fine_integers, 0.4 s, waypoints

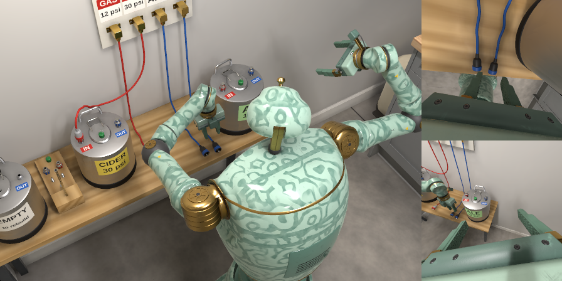R 344 -385 467, 81 20 -55, 40 -87 27, 110. L 512 -36 103, -7 -10 -99, -7 -99 11, 41. Base. Camera -499 566 1591, 52 -31 -79, -50 -86 1
34425,-38547,46726,26193,7762,14611,11000,51180,-3620,10259,30324,-1095,-994,4100,0,0,0

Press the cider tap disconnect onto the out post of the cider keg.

34429,-38508,46735,26187,7776,14629,11000,51156,-4449,8441,30292,-1056,-1714,4100,-6,6,-3
